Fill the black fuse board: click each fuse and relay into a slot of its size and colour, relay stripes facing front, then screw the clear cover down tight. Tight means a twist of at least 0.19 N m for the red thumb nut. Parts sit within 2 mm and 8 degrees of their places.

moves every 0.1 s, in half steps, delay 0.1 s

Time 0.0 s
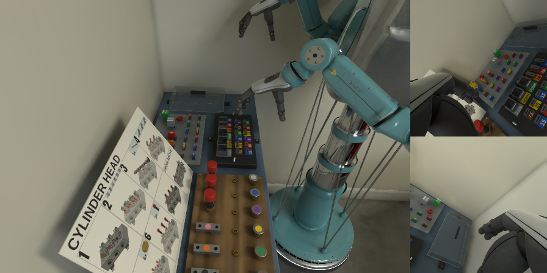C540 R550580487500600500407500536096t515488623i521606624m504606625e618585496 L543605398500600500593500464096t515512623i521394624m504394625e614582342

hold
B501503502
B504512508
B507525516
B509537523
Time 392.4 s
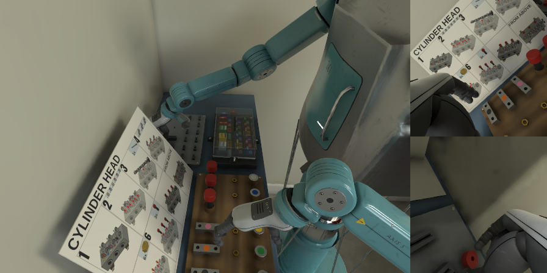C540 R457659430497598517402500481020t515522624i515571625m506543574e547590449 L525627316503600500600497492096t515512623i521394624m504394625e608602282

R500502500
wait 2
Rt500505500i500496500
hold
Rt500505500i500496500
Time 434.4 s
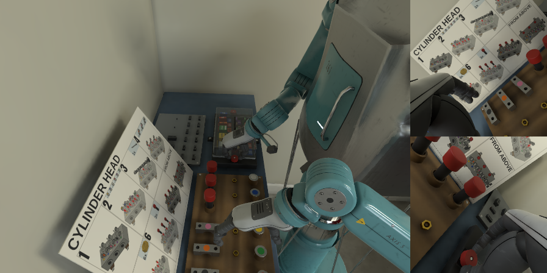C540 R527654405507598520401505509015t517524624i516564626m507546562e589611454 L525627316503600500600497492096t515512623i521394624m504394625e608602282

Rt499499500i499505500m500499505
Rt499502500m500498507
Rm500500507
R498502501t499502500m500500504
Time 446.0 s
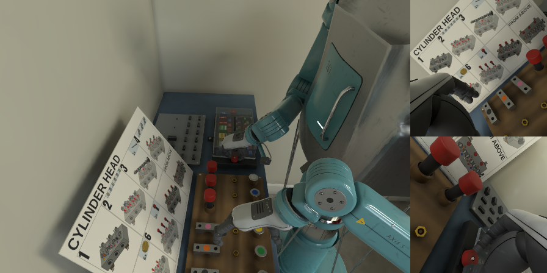C540 R527655404509595528405500531010t515528624i515561625m507545563e588612443 L525627316503600500600497492096t515512623i521394624m504394625e608602282

R499500498498498501500t506519494i502485495
R499500498498488501500t502507499i501495499
R501500497498476501500t500499500i500501500
R501500497500464500500t500499500i500501500e495494542
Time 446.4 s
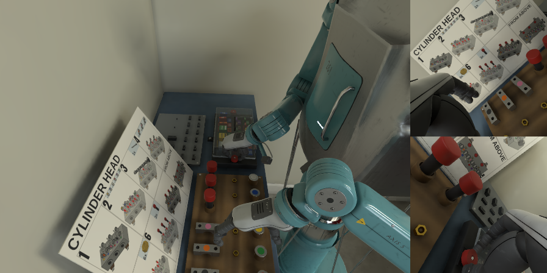C540 R527655404508595529404500528010t515528624i515562625m507545563e588612445 L525627316503600500600497492096t515512623i521394624m504394625e608602282

R501500497499456498500t500498500i500501500
R502500499499452498500t500498500i500501500
R503500501500452500500t500497500i500502500
R503500501498454501500
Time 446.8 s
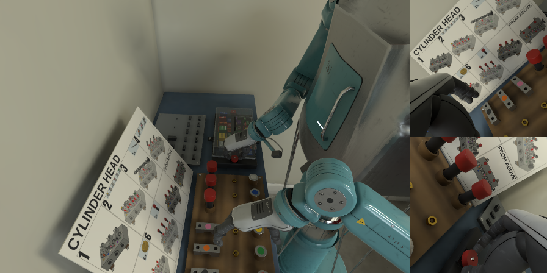C540 R527655404498596530400500493014t515525625i515564625m507545563e587610458 L525627316503600500600497492096t515512623i521394624m504394625e608602281

R503500501498456501500t500499500i500503500m500499504
R502500499500472500500t500501500m500498507
Ri500502500m500499507
Rt498501500
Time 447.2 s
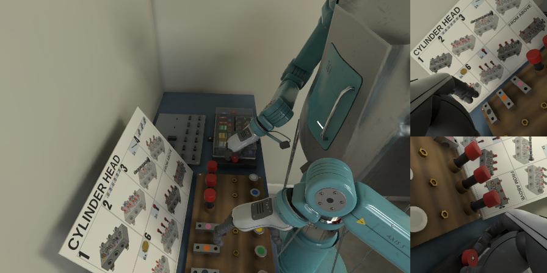C540 R527655404491596528405500468016t516524625i515567625m507543568e587607464 L525627316503600500600497492096t515512623i521394624m504394625e608602281

hold
Rt499504500i500498500m499500504
Rt499506500i500495500
hold
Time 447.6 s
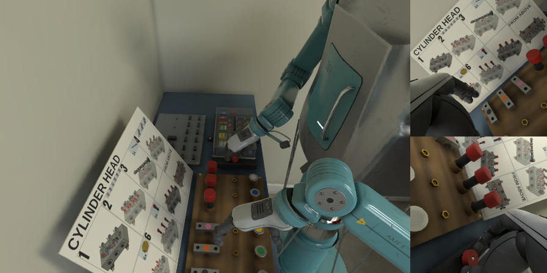C540 R527655404491596528405500468013t516527625i515567625m506543573e587607464 L525627316503600500600497492096t515512623i521394624m504394625e608602282

Rt499500500i500495500
Ri500497500
Rt500510498i501492498m500501499
Rt501520494i502484494m500500497
Rt502527491i503479491
Rt502525491i504479492m500500497
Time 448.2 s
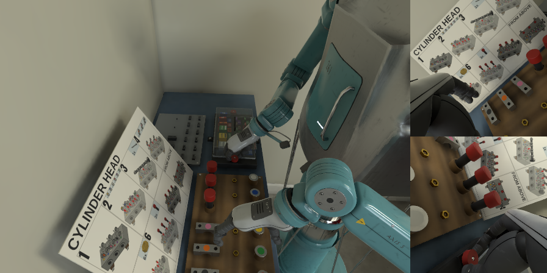C540 R527655404491596528405500469009t516529625i515562625m506543572e587608464 L525627316503600500600497492096t515512623i521394624m504394625e608602282

Rt502525491m500500497
Ri504479492m500500497
R499500498500506500500m500500497
R499500498499514498500
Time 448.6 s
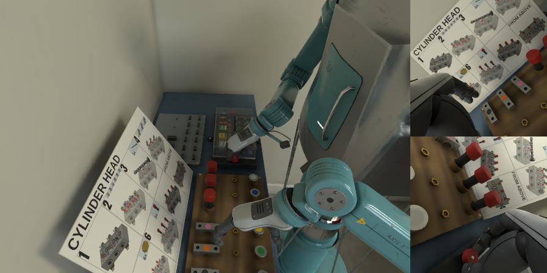C540 R527655404491596528404500470008t516529624i517563625m506543568e587608464 L525627316503600500600497492096t515512623i521394624m504394625e608602282

R499500498497522499500m500500497e498508480
R497500499500526500500
R497500499500526500500m500500497
R497500499500526500500t504522493i502480493
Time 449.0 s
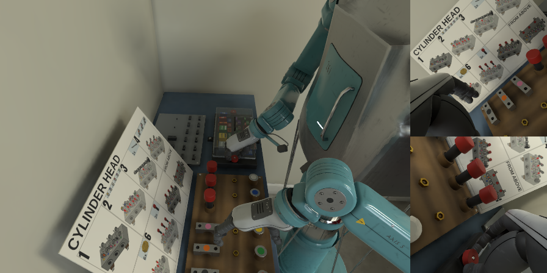C540 R527655404497596528401500487008t514529624i517562625m506544565e587610459 L525627316503600500600497492096t515512623i521394624m504394625e608602281

R497500499500528500500t504520494i501483494m500501498
R497500499502528499500t505513497i500490497
R498500501502528499500t506516495i500488496m500501499
R498500501500528500500t508519494i502486495
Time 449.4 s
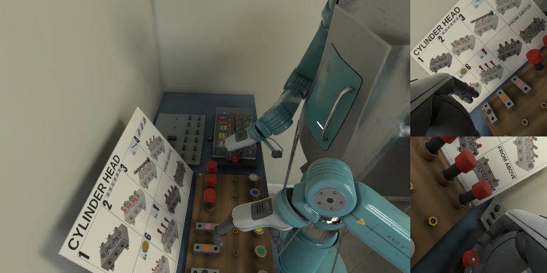C540 R527655404502596529400501505009t511528625i516562625m506544563e588611453 L525627316503600500600497492096t515512623i521394624m504394625e608602281

R498500501500528500500t508522493i502484494
R500498500500526500500t509524492i502482493
R500498500500518500500t510526491i502481493
R501498502502512499500
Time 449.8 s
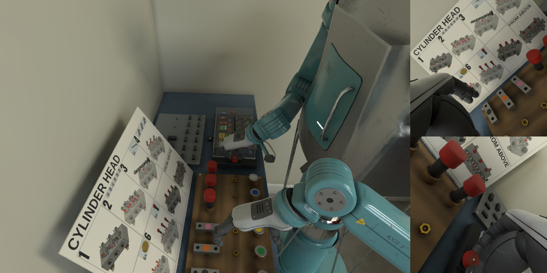C540 R527655404507596528403500524009t510529624i516561625m506545563e588612446 L525627316503600500600497492096t515512623i521394624m504394625e608602281

R501498502502508499500t512526491
R499498496500508500500
R497500495498508501500
R497498495498506501500
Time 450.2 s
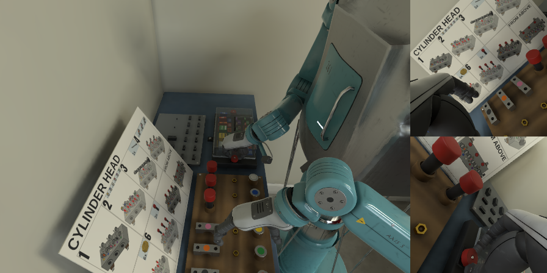C540 R527655405509595528405501530008t512530624i515561625m506545563e588612444 L525627316503600500600497492096t515512623i521394624m504394625e608602281

hold
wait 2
R500500500500500500500
Rt511525491
hold
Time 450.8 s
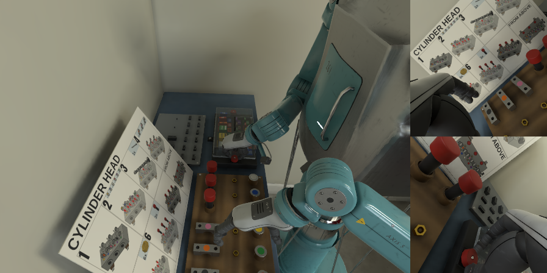C540 R527655405510595529405500531008t512530624i515561625m506545563e588612444 L525627316503600500600497492096t515512623i521394624m504394625e608602281

R499500498
R500500500500500500500
hold
hold
hold
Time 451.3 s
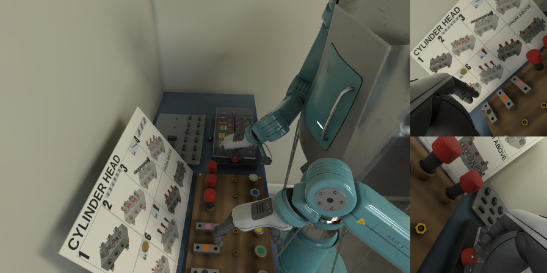C540 R527655405510595530405500530007t513530624i515561625m506545563e588612444 L525627316503600500600497492096t515512623i521394624m504394625e608602281

R499500496496490501500t508517495i502487496
R498500494494474502500t502505499i500496499
R500498493496458501500t500499500i500501500
R501500494497448499500t499499500i500501500
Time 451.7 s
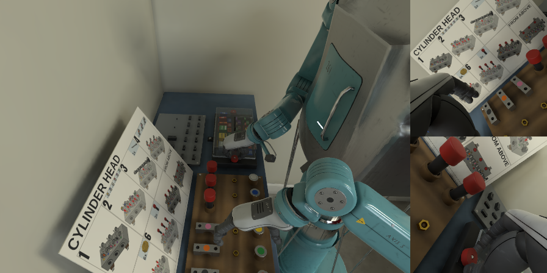C540 R527655405504596529401500513010t514529624i515563625m506545563e589612450 L525627316503600500600497492096t515512623i521394624m504394625e608602281

R501500494498442501500t499499500i500501500
R503500498500442500500t500499500i500501500
R503500501500442500500t500497499i500503499e485476571
R502500503500448500500i500503499
